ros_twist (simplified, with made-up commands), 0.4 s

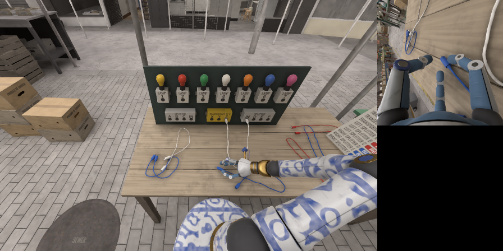R 416 -46 42, 34 76 -55, -24 -50 -84, 36, tips 0 -26 147, 22 13 147, -23 13 146. Base. Head 0 46. Camera 21 151 774, 70 0 -72, 0 -100 0

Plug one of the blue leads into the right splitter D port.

twist: {linear: {x: 0.005, y: 0.030, z: -0.048}, angular: {x: 0.00, y: 0.00, z: -0.07}}
gripper: {position: 0.036}
thumb: {thumb_x: 0.000, thumb_y: 0.000, thumb_z: 0.000}
index: {index_x: 0.000, index_y: 0.000, index_z: 0.000}
middle: {middle_x: 0.000, middle_y: 0.000, middle_z: 0.000}
cmd_vel: {linear: {x: 0.000, y: 0.000}, angular: {z: 0.000}}
head: {pan: 0.00, tilt: 0.00}
